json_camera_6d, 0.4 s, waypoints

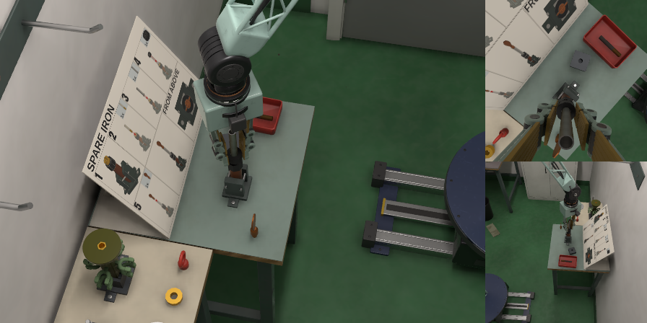R -19 -22 1772, 4 51 86, 94 -31 14, 34. Camera 1675, -4 -51 -86
{"arm": {"position": [-0.019, -0.022, 1.772], "rotation": [-0.340, -0.802, 0.491, 0.939, -0.313, 0.140], "gripper": 0.034}}

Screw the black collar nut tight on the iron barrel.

{"arm": {"position": [-0.019, -0.022, 1.773], "rotation": [0.313, -0.824, 0.472, 0.949, 0.249, -0.195], "gripper": 0.024}}
